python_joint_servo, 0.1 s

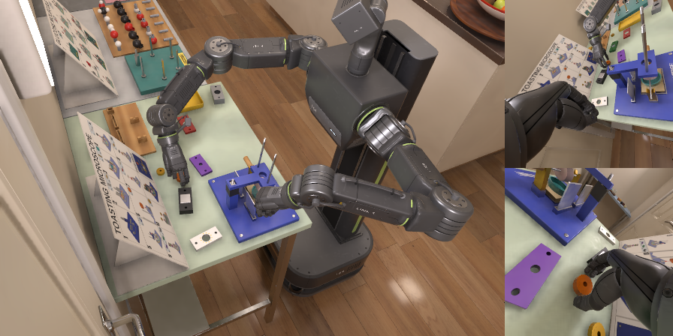R joints 91 24 -103 63 130 -60 -64, 595 -56 19, 0 0 -100, -1 100 0, 45, tips 13 10 105, 20 68 106, 5 68 105, -9 34 56, -18 33 50. L joints 134 73 -117 109 115 -64 -15, 473 279 201, 0 0 -100, -67 74 0, 0, tips 12 -35 104, 20 -42 105, 5 -42 105, -8 -35 51, -18 -34 46. Torso joints 609. Base. Camera 803 759 1046, -32 -56 -76, -90 43 6
right.servo_j([1.586, 0.413, -1.790, 1.091, 2.265, -1.041, -1.126])
right.gripper.move(0.045)
right.move_thumb(0.013, 0.010, 0.105)
right.move_index(0.020, 0.068, 0.106)
right.move_middle(0.005, 0.068, 0.105)
right.move_ring(-0.009, 0.034, 0.056)
right.move_little(-0.018, 0.033, 0.050)
left.servo_j([2.333, 1.275, -2.042, 1.897, 2.013, -1.121, -0.267])
left.gripper.move(0.000)
left.move_thumb(0.012, -0.035, 0.104)
left.move_index(0.020, -0.042, 0.105)
left.move_middle(0.005, -0.042, 0.105)
left.move_ring(-0.008, -0.035, 0.051)
left.move_little(-0.018, -0.034, 0.046)
torso.move(0.609)
base.move(0.000, 0.000, 0.000)

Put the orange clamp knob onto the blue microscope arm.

right.servo_j([1.579, 0.412, -1.789, 1.091, 2.261, -1.034, -1.128])
right.move_middle(0.005, 0.067, 0.105)
left.move_thumb(0.013, -0.039, 0.103)
left.move_index(0.019, -0.039, 0.104)
left.move_middle(0.005, -0.040, 0.104)
left.move_little(-0.017, -0.034, 0.046)
